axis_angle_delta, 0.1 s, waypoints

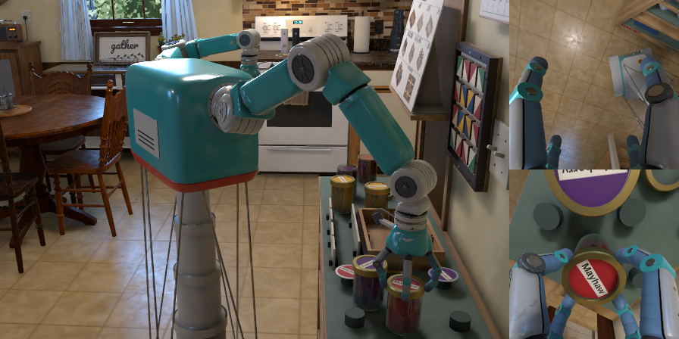R 124 -749 108, 1 0 -100, 71 -70 0, 66, tips 0 -41 123, 40 0 123, 0 39 123, -40 0 123. L 390 342 256, 0 0 -100, 53 -85 0, 126, tips 0 73 123, 73 0 123, 0 -73 123, -73 0 123. Base. Camera -612 -1466 687, 46 83 -32, 87 -50 -2

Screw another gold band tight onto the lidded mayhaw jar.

right position: 0.0 0.2 -0.4; rotation: 0.25 -0.27 0.93 0.7; gripper: 5.2; thumb: 0.0 1.2 -0.2; index: -1.7 0.0 -0.3; middle: 0.0 -1.7 -0.4; ring: 1.8 0.0 -0.4
left position: 0.0 0.0 0.0; rotation: 0.11 0.14 -0.98 0.7
base: 0.0 0.0 0.1
